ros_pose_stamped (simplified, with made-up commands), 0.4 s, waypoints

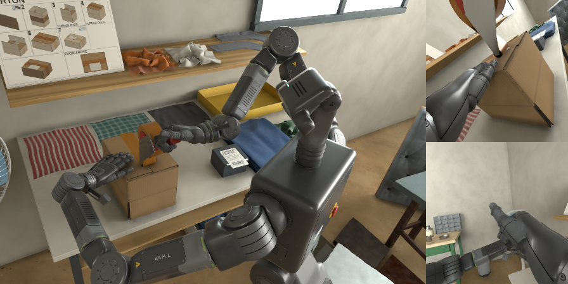R 322 176 1192, -9 88 -46, 74 37 56, 0, tips 67 94 80, 22 43 74, 5 40 70, -11 42 72, -30 55 83. L 548 153 936, 8 -45 -89, -17 87 -46, 30, tips 56 -104 74, 27 -144 97, 4 -154 101, -18 -145 97, -40 -123 85. Base. Camera -166 723 1805, 42 -68 -60, -80 -59 10
right_pose: {position: {x: 0.3215, y: 0.1759, z: 1.1918}, orientation: {x: -0.327, y: -0.789, z: -0.458, w: 0.245}}
right_gripper: {position: 0.0000}
right_thumb: {thumb_x: 0.0671, thumb_y: 0.0939, thumb_z: 0.0797}
right_index: {index_x: 0.0218, index_y: 0.0425, index_z: 0.0736}
right_middle: {middle_x: 0.0049, middle_y: 0.0403, middle_z: 0.0702}
right_ring: {ring_x: -0.0114, ring_y: 0.0415, ring_z: 0.0719}
right_little: {little_x: -0.0295, little_y: 0.0549, little_z: 0.0828}
left_pose: {position: {x: 0.5478, y: 0.1525, z: 0.9356}, orientation: {x: -0.092, y: 0.967, z: -0.235, w: 0.021}}
left_gripper: {position: 0.0299}
left_thumb: {thumb_x: 0.0557, thumb_y: -0.1039, thumb_z: 0.0744}
left_index: {index_x: 0.0267, index_y: -0.1437, index_z: 0.0966}
left_middle: {middle_x: 0.0042, middle_y: -0.1538, middle_z: 0.1015}
left_ring: {ring_x: -0.0177, ring_y: -0.1450, ring_z: 0.0973}
left_little: {little_x: -0.0402, little_y: -0.1231, little_z: 0.0848}
base: {forward: 0.0000, left: 0.0000, turn_left: 0.000}

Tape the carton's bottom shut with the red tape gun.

right_pose: {position: {x: 0.2899, y: 0.1885, z: 1.1831}, orientation: {x: -0.322, y: -0.796, z: -0.458, w: 0.230}}
right_thumb: {thumb_x: 0.0652, thumb_y: 0.0958, thumb_z: 0.0796}
right_index: {index_x: 0.0226, index_y: 0.0432, index_z: 0.0701}
right_middle: {middle_x: 0.0056, middle_y: 0.0421, middle_z: 0.0661}
right_ring: {ring_x: -0.0114, ring_y: 0.0420, ring_z: 0.0690}
right_little: {little_x: -0.0298, little_y: 0.0546, little_z: 0.0824}
left_pose: {position: {x: 0.5475, y: 0.1530, z: 0.9322}, orientation: {x: -0.093, y: 0.969, z: -0.228, w: 0.020}}
left_gripper: {position: 0.0286}
left_thumb: {thumb_x: 0.0544, thumb_y: -0.1038, thumb_z: 0.0752}
left_index: {index_x: 0.0267, index_y: -0.1417, index_z: 0.0986}
left_middle: {middle_x: 0.0036, middle_y: -0.1521, middle_z: 0.1035}
left_ring: {ring_x: -0.0176, ring_y: -0.1452, ring_z: 0.0984}
left_little: {little_x: -0.0400, little_y: -0.1225, little_z: 0.0855}
base: {forward: 0.0001, left: -0.0002, turn_left: 0.000}
